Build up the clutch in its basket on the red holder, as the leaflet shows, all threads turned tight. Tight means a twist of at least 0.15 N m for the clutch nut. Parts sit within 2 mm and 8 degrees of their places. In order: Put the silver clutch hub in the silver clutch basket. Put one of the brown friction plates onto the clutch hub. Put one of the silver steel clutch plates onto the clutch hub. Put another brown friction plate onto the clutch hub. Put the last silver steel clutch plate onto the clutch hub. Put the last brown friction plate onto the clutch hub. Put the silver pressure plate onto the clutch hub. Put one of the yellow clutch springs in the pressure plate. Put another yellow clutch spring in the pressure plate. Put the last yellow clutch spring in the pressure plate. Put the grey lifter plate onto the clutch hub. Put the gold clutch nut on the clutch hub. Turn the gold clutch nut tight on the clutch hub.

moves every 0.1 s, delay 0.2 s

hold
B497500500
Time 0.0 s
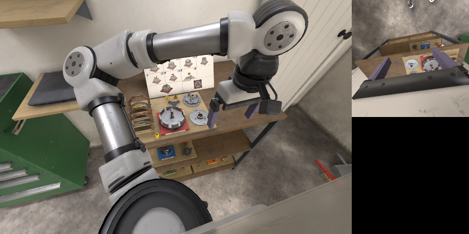C551 R536578309499600500404500471110e451545320

B490500500
B486500500
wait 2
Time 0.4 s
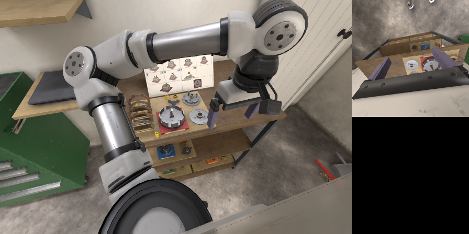C551 R536578309500600500404500471110e451545321

hold
hold
hold
hold
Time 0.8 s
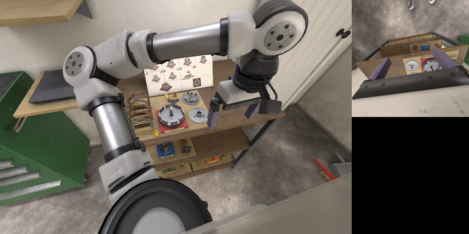C551 R536578309499600500404500471110e451545320

hold
hold
hold
R498505512500494500460
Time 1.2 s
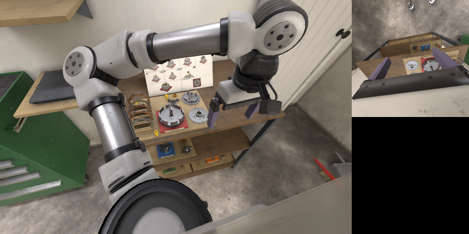C551 R536578309499600500404500471110e451545320

R496510526500488500460
R494515539500483500460
R493518545500481500500
R492519549500479500500
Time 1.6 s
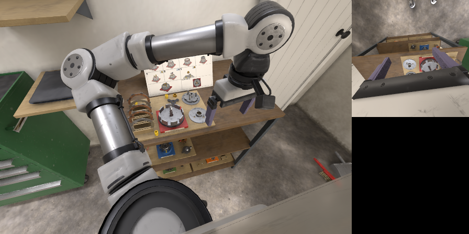C551 R535580316499600500408499461110e449546320

R492519549501478500460
R492519549501478500462
R493519549501478500500
R493519550501478500500
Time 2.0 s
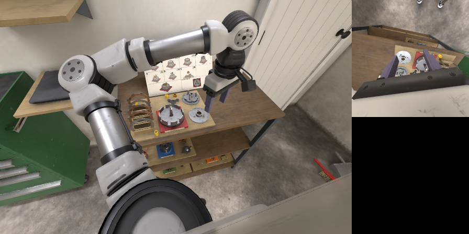C551 R532588336499600499424499435059e447550319

R493520549501478500500
R493520549501478500500
R493519549501478500500
R493519549501478500500
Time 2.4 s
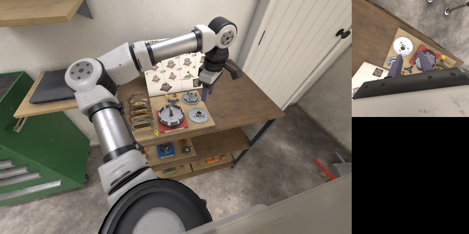C551 R528596356499600499448499415042e448552321

R493519549501478500500
R493519549501479500500
R493519549501479499500
R493519549501478500500
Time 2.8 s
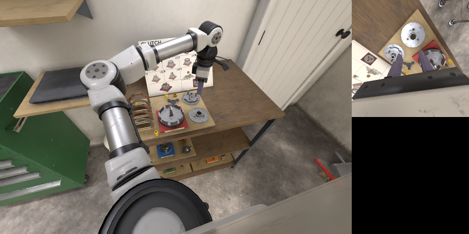C551 R525604376499600499477499403042e453556324

R493521547501479500500
R495525538501483500500
R497528526501488500500
R499527514501494500500
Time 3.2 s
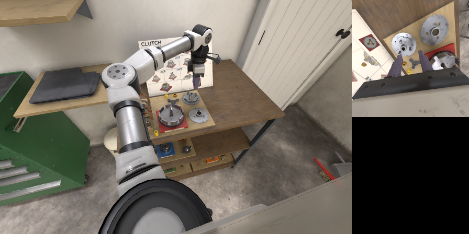C551 R522613396500600499506499400042e461560329

R501524506501498500500
R500515502
hold
R500500500
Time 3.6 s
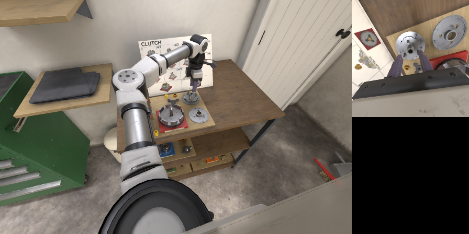C551 R522624401500600499515500401042e465566332

hold
R500501500
R499508500500499500500
R498515499
R498520499
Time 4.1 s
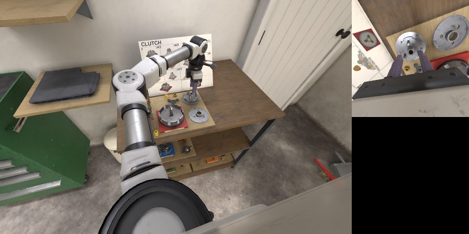C551 R522624401500600500515500401042e465567332

R499522500
R500521500
R500518500
R500511500
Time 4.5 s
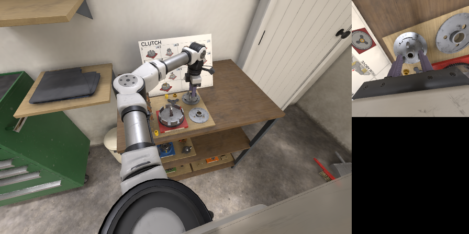C551 R521632401500600500516500401042e464570332

hold
hold
R500499500500499500460
R500500500500499500460
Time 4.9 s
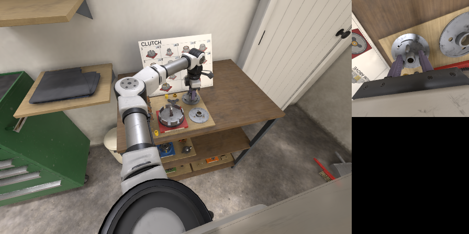C551 R521637401500600500515500401042e464573332

R500500500500500500460
hold
R500500500500500500467
hold
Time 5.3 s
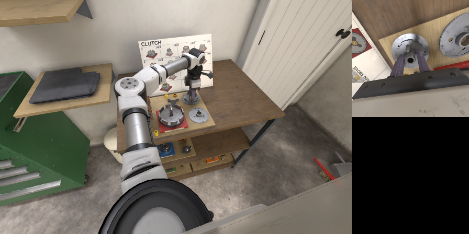C551 R521637401500600500516500401026e464573332

hold
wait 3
R500484500
R499468498
R493456490500503500500
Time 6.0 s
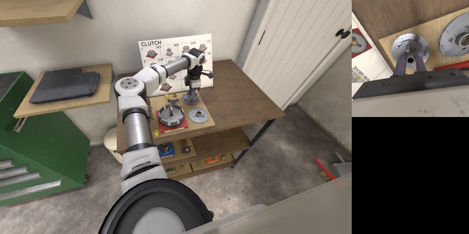C551 R521636401500600500516500401024e464573332

R485457479500507500500
R477464468500510500500
R471474460500512500500
R469479456499513500500
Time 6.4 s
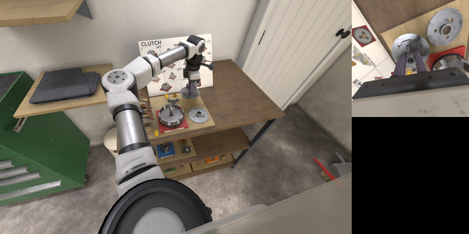C551 R517620395500600500510501400024e459565329

R468480455499514500500e457493470
R468480455499514500500
R469481456499514500500
R472487460499512500500
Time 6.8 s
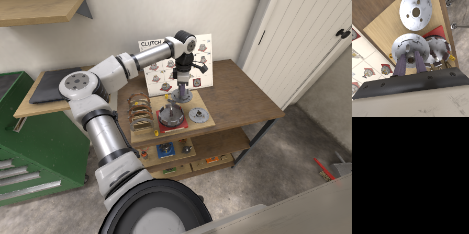C551 R504611377500600501491501400024e441559318

R477495466499510500500
R485507479499507500500
R493516490
R498513498
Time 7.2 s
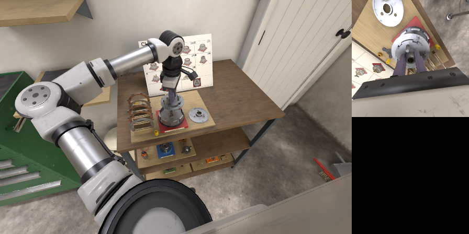C551 R494607362500600500475500403024e427557305

R500505499
hold
hold
R500500501
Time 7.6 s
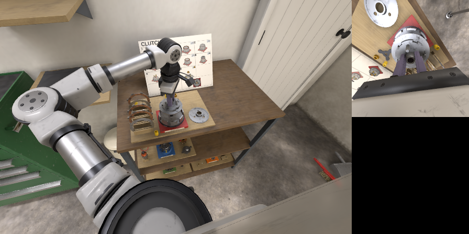C551 R493611361500600500473500404024e425560303

R500502500
R500504500
R500505500
R500505500
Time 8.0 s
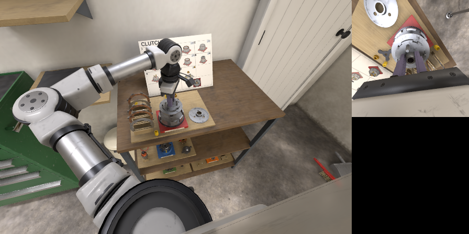C551 R493612361500600500473500404024e425560303

R500506499
R500506499
R500505500
R501505500500501500500
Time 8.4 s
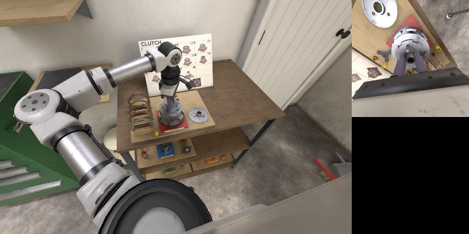C551 R493614360500600500473500404024e425561303

R501505500
R500505500
R500505500
R500505500
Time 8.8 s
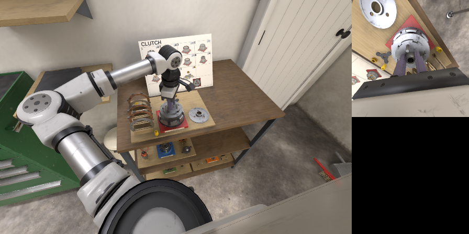C551 R493616360500600500472500404024e425562303

R500506500
R500506499
R500505499
R500505500
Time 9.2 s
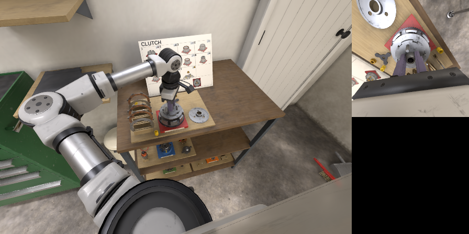C551 R493619361500600500472500404024e424564304

R500506500
R500506499
R500505499
R500505499
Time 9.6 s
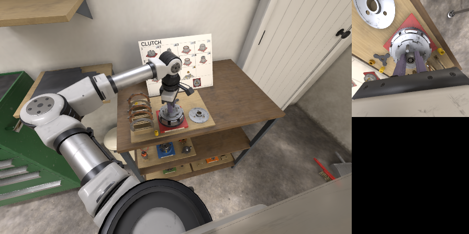C551 R493622361500600500473500404024e424565304

R500506499
R500506499
R500506499
R500505499
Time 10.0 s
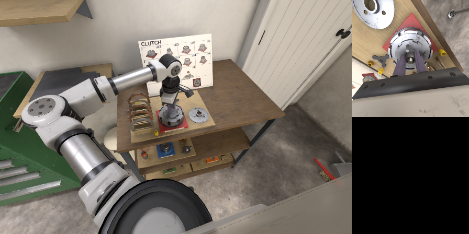C551 R493624361500600500472500404024e424566304

R500505499
R500506499
R500506499
R500505499
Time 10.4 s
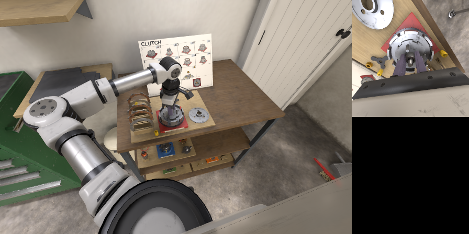C551 R493626361500600500472500404024e424567304

R500503499
hold
hold
R500499500
hold
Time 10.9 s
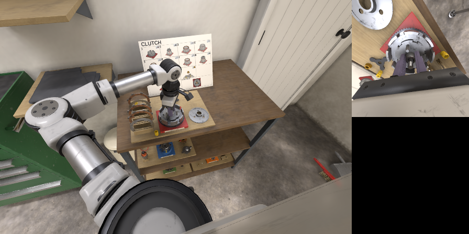C551 R493628361500600500473500404024e424568304

hold
hold
R500500500500500500510
hold
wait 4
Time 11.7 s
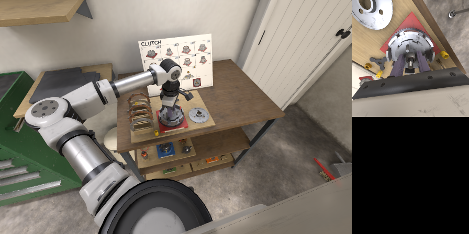C551 R493628361500600500473500404034e424568304

R500488500
R499475500500499500491
R495463498500497500500
R487459496500495500500
R474466493500489500500
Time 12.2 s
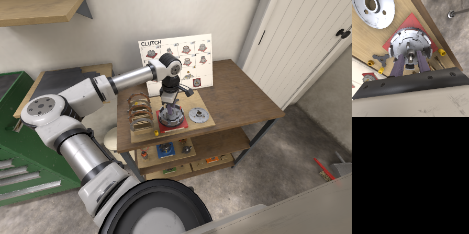C551 R493621361500600500473500404034e424566304

R461477490499484500500
R454487487499481500500
R451492486500480500500
R451494486500479500500
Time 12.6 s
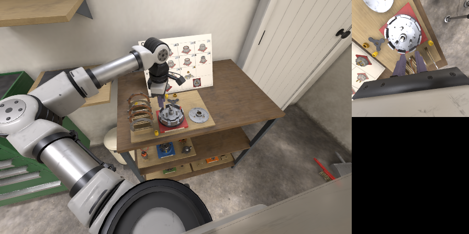C551 R480609357500600500491500400025e419559296

R454495487499480500500
R466503490499485500500
R479510494500491500500
R491510498500496500500
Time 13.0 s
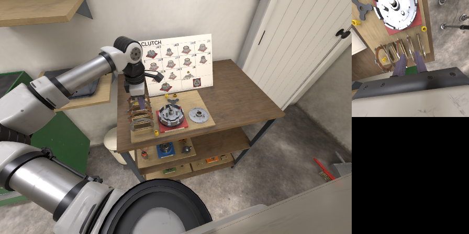C551 R461606352500600499519499402025e412557280

R497504500
hold
hold
R500507500
R500513500
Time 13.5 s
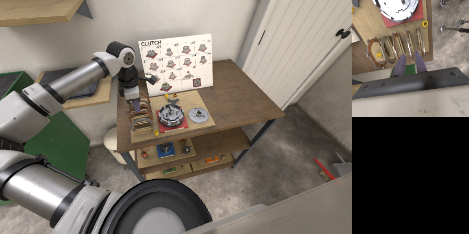C551 R458609351500600499525499403025e410559276

R500516500
R500514500
R501509500
R500503500501500500500
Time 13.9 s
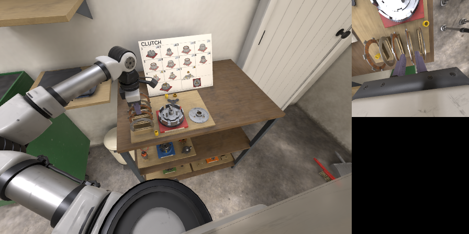C551 R458614351500600499525499403025e409560276

R500500500
R500500500500500500476
hold
R500500500
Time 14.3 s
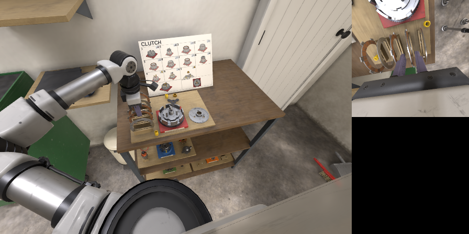C551 R458616351500600500524500403025e409562276

hold
hold
hold
hold
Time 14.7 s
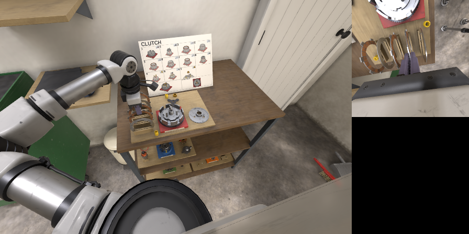C551 R458616351500600500524500403004e409562276

hold
R500486500
R500470500
R500456500
R501449500
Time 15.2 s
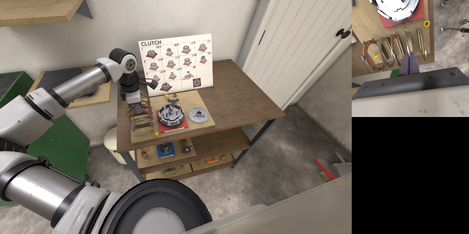C551 R458612351500600500524500403002e409561276

R504447501503498502500
R509451502506496505500
R517466503512492509500
R525484505517489512500e510475501
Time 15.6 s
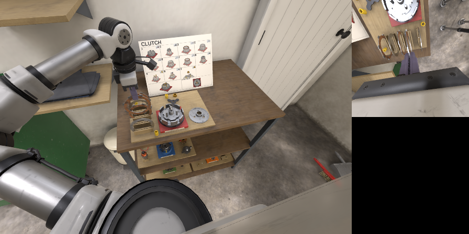C551 R459592351498600503526503404002e412551275

R528500505519487515500e511482509
R529508506520487515500e512491520
R530511505520487515500e515495529
R530511505520487514500e521497538
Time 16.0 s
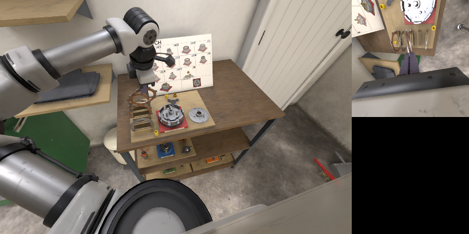C551 R469586353478595524538531413002e416540277

R529511504520487515500e529491542
R529511503520487515500
R530510502520487515500
R530510502520487514500
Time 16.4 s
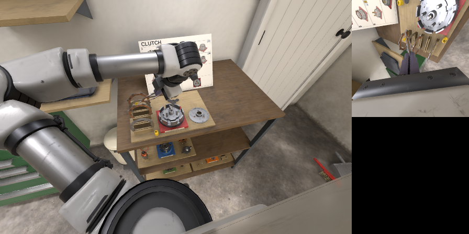C551 R481591355453577543542562434002e425538291

R529513502520487514500
R529517501519487514500e575493545
R525521501517489512500e576489533
R519522500513492510500e568492522
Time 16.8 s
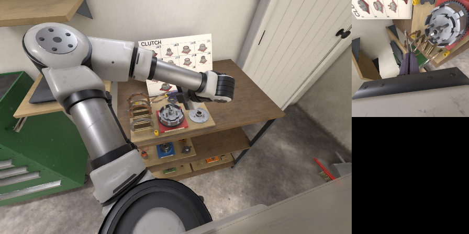C551 R493596356430551550536586463002e448532311

R513524499509495506500e550502517
R508526499506497504500e536509515
R505529500503498502500e523516514
R503529500e515519512
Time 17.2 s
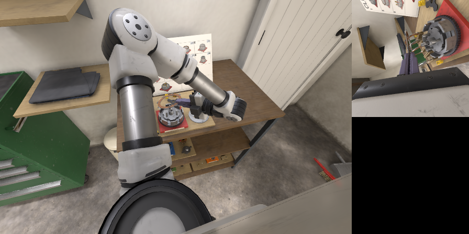C551 R500605356419532550527595482002e476530322

R501528500
R500524500
R500515500
hold
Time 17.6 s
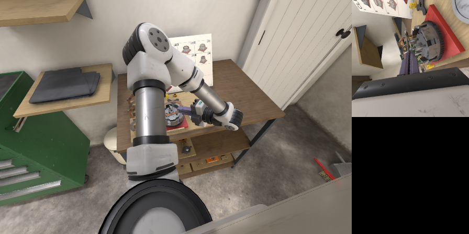C551 R501617356418530549526595484002e483537327

hold
hold
R500504500
R500508500
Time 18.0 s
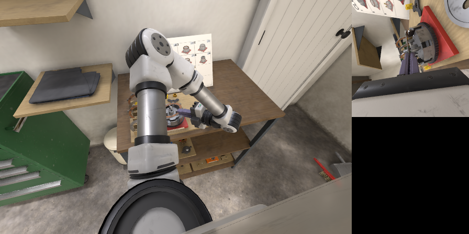C551 R501620356418531549526595484002e484540329

R499510500
R499508500
R500505500
hold
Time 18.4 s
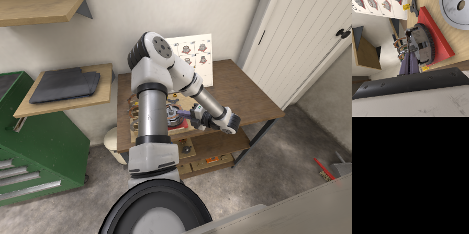C551 R501623356418530549526595484002e484542330

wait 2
R499500500500500501510
hold
R500500500
hold
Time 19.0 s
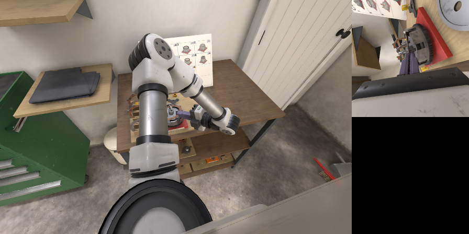C551 R501623356418531549526595484002e485543330

hold
hold
R502499499
R505497497
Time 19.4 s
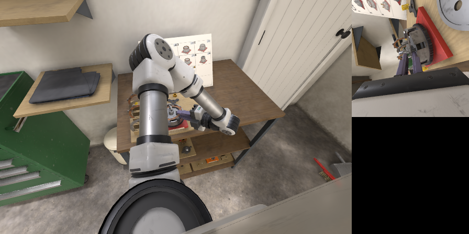C551 R501623356418530549525595484012e485543330

R508496496e508496499
R509496495e510494499
R507497496e508495499
hold
